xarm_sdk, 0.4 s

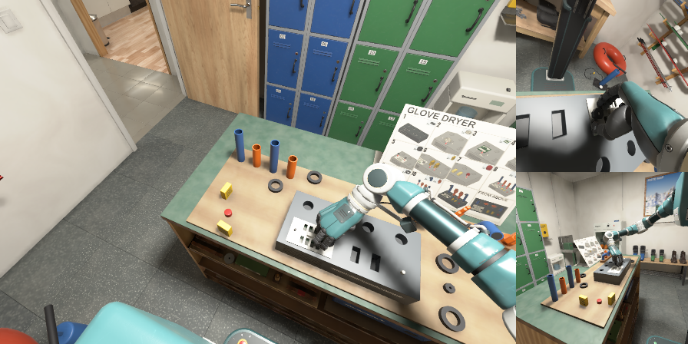R 432 -56 107, 0 0 -100, -78 62 0, 33, tips 15 22 124, 24 70 126, 6 70 125, -10 40 66, -22 39 59. Base. Camera 124 26 732, 56 25 -79, 40 -92 0
arm.set_servo_cartesian([432.0, -55.7, 107.0, 179.9, 0.2, -128.4])
arm.set_gripper_position(292)
arm.move_thumb(14.9, 22.4, 124.2)
arm.move_index(23.5, 70.2, 125.8)
arm.move_middle(5.9, 70.5, 125.5)
arm.move_ring(-9.7, 40.2, 65.9)
arm.move_little(-21.6, 39.0, 59.3)
base.move(0.0, 0.0, 0.0)

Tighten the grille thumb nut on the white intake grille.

arm.set_servo_cartesian([431.3, -55.5, 104.4, 179.8, -0.2, -97.4])
arm.set_gripper_position(150)
arm.move_thumb(15.4, 29.5, 124.2)
arm.move_index(23.6, 60.5, 125.9)
arm.move_middle(5.9, 61.9, 125.5)
arm.move_ring(-9.7, 40.1, 65.4)
arm.move_little(-21.3, 39.1, 59.1)
base.move(-0.1, -0.1, 0.0)
